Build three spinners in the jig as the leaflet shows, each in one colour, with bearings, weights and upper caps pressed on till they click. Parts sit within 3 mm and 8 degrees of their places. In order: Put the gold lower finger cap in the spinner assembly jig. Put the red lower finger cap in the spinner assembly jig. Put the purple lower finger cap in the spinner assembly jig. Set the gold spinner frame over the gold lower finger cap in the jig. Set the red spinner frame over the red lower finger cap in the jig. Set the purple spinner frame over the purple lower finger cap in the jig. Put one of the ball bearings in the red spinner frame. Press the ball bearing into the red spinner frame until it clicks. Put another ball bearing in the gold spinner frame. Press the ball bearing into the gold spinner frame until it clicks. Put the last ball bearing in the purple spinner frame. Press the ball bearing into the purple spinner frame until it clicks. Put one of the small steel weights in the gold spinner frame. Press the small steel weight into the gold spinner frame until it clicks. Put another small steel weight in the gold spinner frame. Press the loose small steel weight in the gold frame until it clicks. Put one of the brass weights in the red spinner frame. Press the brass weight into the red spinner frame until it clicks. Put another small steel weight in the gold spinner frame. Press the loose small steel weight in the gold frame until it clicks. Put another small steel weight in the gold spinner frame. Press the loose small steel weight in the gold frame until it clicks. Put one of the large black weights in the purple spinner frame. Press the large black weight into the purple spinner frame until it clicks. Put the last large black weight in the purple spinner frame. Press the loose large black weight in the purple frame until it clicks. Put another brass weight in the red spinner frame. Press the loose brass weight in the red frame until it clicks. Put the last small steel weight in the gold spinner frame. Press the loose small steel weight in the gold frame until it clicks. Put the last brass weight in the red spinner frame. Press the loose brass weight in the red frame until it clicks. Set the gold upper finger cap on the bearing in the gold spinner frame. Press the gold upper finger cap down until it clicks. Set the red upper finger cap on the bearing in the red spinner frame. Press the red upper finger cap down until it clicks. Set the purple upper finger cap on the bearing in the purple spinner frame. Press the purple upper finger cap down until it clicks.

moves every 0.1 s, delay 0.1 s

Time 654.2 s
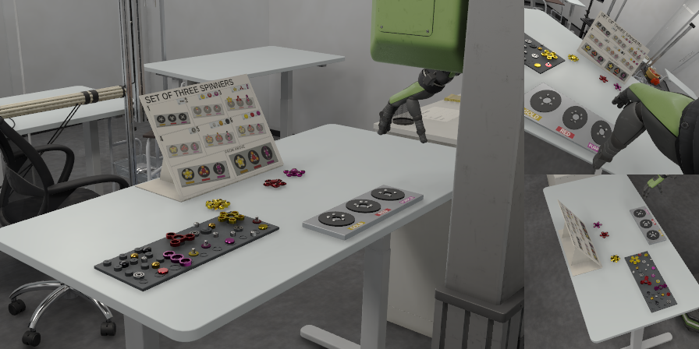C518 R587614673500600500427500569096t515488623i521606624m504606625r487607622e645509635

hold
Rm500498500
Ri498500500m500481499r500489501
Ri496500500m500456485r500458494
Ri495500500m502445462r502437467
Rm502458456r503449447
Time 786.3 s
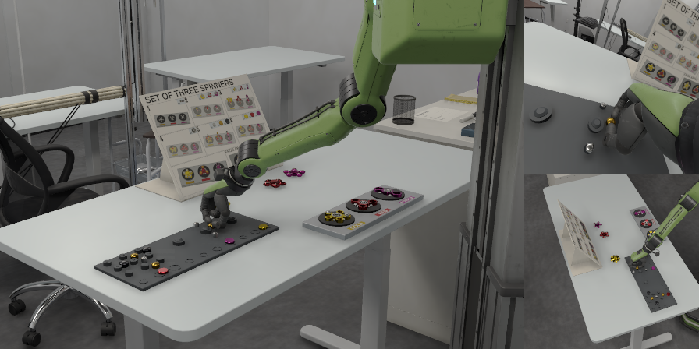C518 R472663645485598491446500584004t518532606i519560607m507543572r490541564e552578607

Rt500503499m500500497r500500497
R500496500m500500497
R501491500m500501498r500501498
R506483502501503500500i501496498m500501500r500501500
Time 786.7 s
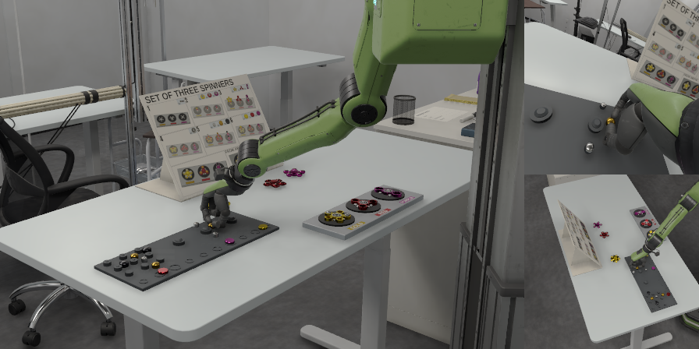C518 R472663645485598491446500584004t518533606i518559608m507543568r490541561e552578607

R515477503500506500500t500505498i501494498
R530479506499510500500i501494497m499500500r500500499
R544485510498513500500t500506497i501493497m500500499
R551490512498515499500t500507496i501492496m500500498
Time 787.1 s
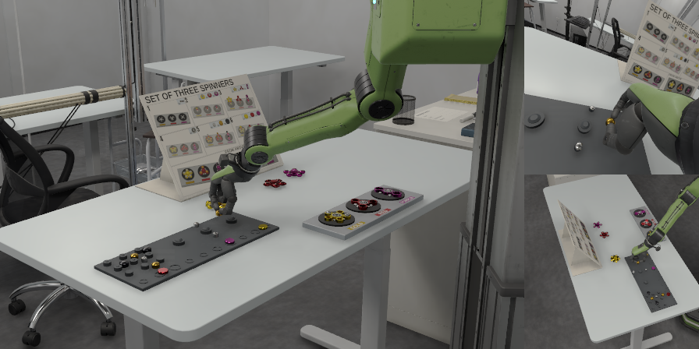C518 R479654646485599492454500589004t518532607i518559608m507544568r490541560e563575612

R552494512498515499500
R552496511498515499500t501509496i502491496m500500498r500501499
R552497511499516499500
R551498511499517499500t501510495i502490495m500500498r500501498
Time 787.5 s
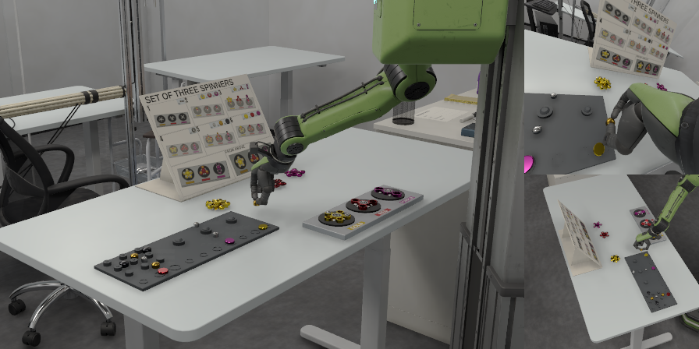C518 R502651652484598493475503597004t518533607i518559608m507544566r490542559e580566620

R552499511500517499500
R552500512500517499500
R552501512501518499500i502490494m500501499r500501499
R552502511501518500500
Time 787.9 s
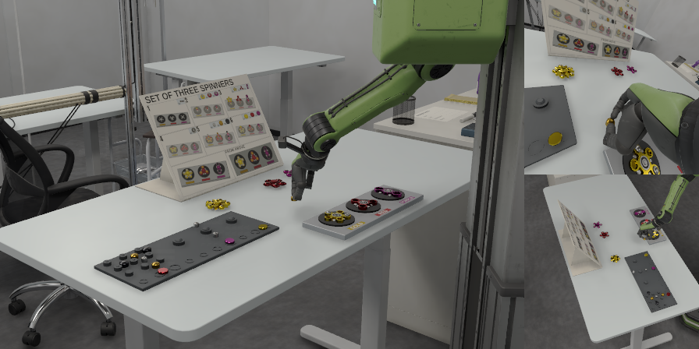C518 R524650657484599496500504600004t518532607i518559609m507544564r490542557e591557626

R552503511501517500500
R552505512502517500500
R550506511502517500500
R545508509502516500500
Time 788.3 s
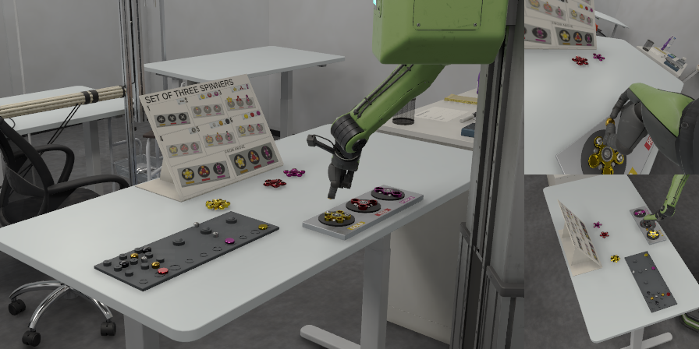C518 R547651662483599503527502596004t518532607i519559609m507545563r490543556e598550628

R537509507502514500500
R524509505501510500500
R513509502501506500500
hold
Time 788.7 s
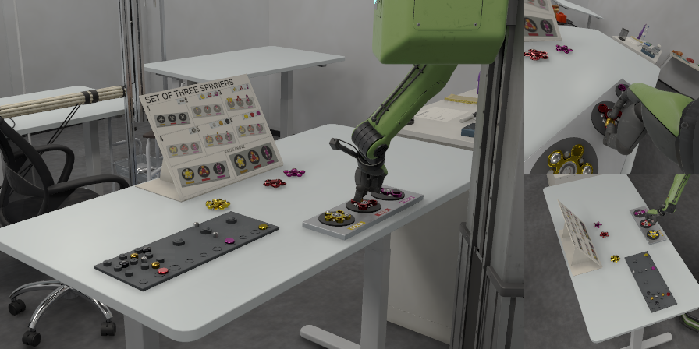C518 R563655666484598509546500589004t518532607i519559609m507545563r490543556e602549625

R500501500500500499500
R500500500
hold
hold
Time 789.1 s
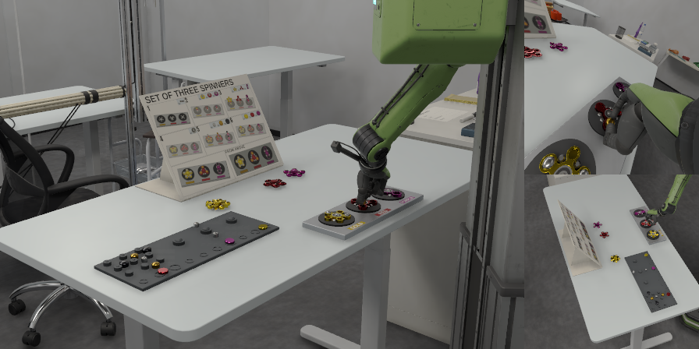C518 R564657666485598509547499588004t518532607i519559609m507545563r490543556e601551624

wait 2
R500501500
R501502500
R501502500
R500502500500501500500
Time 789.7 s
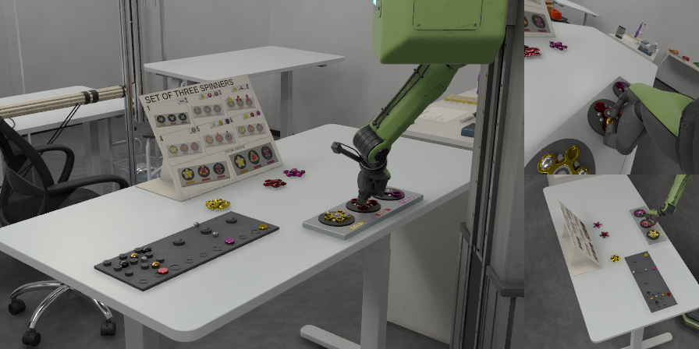C518 R565657666485598509547499588004t518532607i519559609m507545563r490543556e601551624

R500502500
R500502500
hold
R500502499
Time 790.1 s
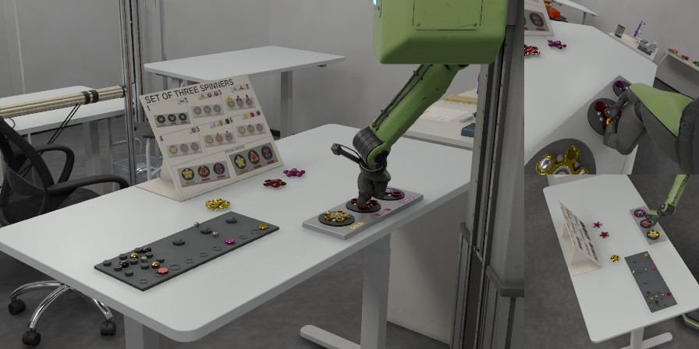C518 R565658666485598509548499588004t518532607i519559609m507545563r490543556e601552623

R500503499
R500503500500500500500t501508496i501492496
R500502500t500503499i500497499
Rt500499500i500501500
